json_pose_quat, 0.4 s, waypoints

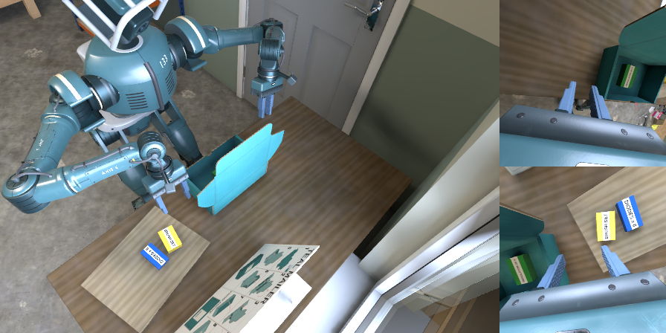R 448 -178 108, 28 -2 -96, -9 -100 -1, 68. L 403 243 141, 26 -26 -93, -1 -96 27, 26. Base. Camera 899 -397 986, -37 43 -82, 71 70 5
{"right": {"position": [0.448, -0.178, 0.108], "rotation": [0.001, 0.989, -0.044, 0.143], "gripper": 0.068}, "left": {"position": [0.403, 0.243, 0.141], "rotation": [0.135, 0.982, 0.012, 0.129], "gripper": 0.026}, "base": [0.000, 0.000, 0.000]}

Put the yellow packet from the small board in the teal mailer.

{"right": {"position": [0.487, -0.246, 0.084], "rotation": [0.014, 0.984, -0.108, 0.142]}}
